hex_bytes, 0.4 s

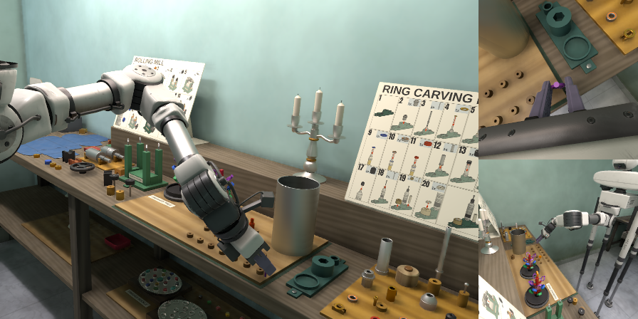R 81 419 724, 56 77 31, 47 1 -88, 23. Camera 461, 2 27 96, 100 -7 0

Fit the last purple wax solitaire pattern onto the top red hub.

9D75676F28146AA756CDB
